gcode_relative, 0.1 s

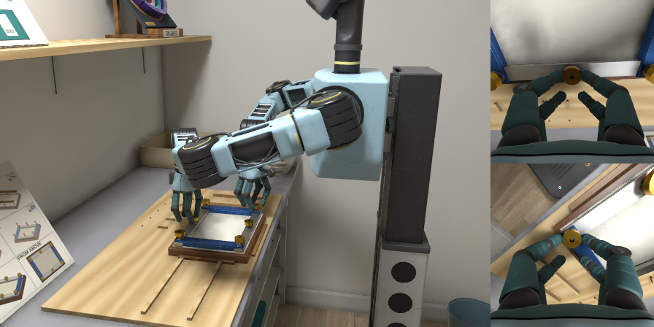R 306 -130 893, 0 0 -100, 57 82 0, 25, tips 19 -21 131, 19 20 131, -19 18 131, -19 -19 131. L 469 -6 887, 0 0 -100, 6 100 0, 22, tips 19 19 131, 19 -20 131, -19 -17 131, -19 17 131. Base. Camera 56 1143 1403, 20 -94 -29, -98 -21 0

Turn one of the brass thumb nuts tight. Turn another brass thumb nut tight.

T1 G91 G1 X-2.7 Y-2.6 Z0.0 A0.0 B0.0 C-10.9 S5.1
T1 M100 (thumb) 0.0 4.5 -2.0
T1 M100 (index) 0.0 -5.9 -3.4
T1 M100 (middle) 0.0 -6.2 -3.5
T1 M100 (ring) 0.0 6.0 -3.3
T2 G91 G1 X-1.1 Y-3.5 Z0.3 A0.0 B0.1 C-10.7 S5.6
T2 M100 (thumb) 0.0 -1.0 -0.3
T2 M100 (index) 0.0 2.0 -0.6
T2 M100 (middle) 0.0 1.8 -0.6
T2 M100 (ring) 0.0 -1.4 -0.6
